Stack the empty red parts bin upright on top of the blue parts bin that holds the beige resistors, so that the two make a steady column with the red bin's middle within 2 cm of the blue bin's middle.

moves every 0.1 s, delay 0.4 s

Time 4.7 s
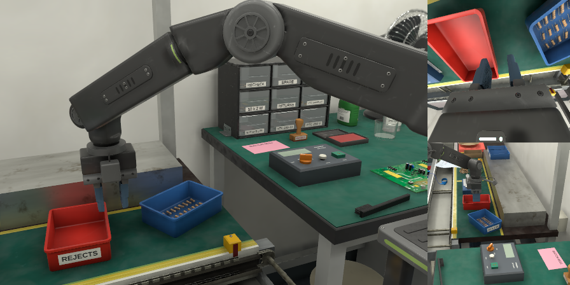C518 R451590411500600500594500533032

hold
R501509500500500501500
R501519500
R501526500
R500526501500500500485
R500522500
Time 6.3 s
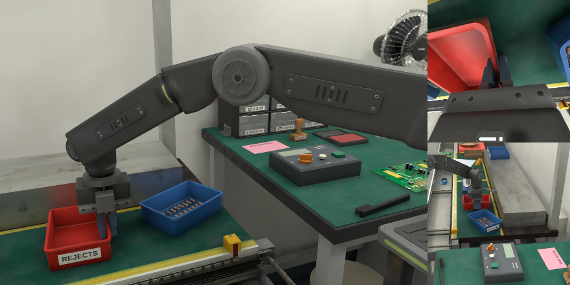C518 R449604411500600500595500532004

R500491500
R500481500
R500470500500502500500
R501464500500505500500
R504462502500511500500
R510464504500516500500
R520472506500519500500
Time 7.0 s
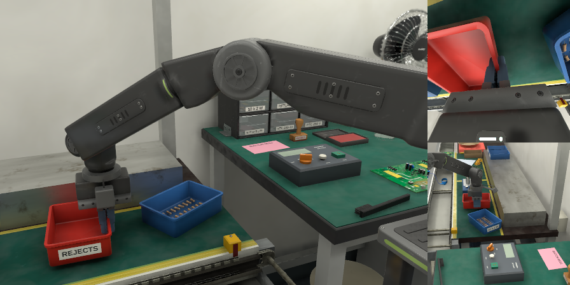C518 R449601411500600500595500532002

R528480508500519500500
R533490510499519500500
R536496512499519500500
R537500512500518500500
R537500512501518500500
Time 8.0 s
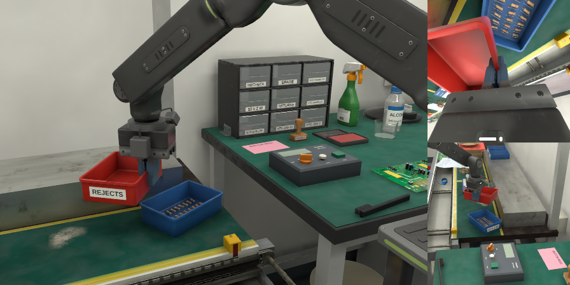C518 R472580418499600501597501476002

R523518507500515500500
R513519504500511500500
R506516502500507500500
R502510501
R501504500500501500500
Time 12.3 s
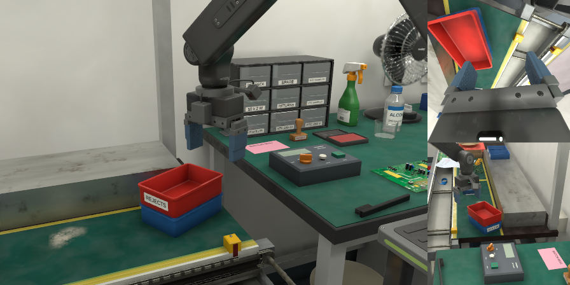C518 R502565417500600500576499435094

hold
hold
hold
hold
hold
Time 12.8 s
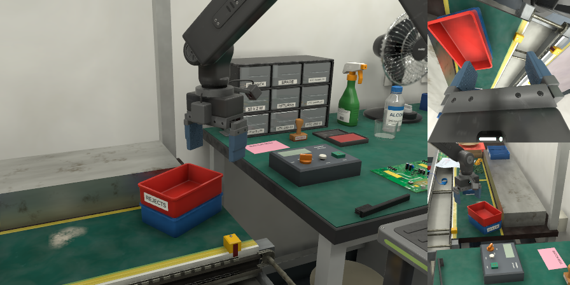C518 R502565417500600500576499435094

done
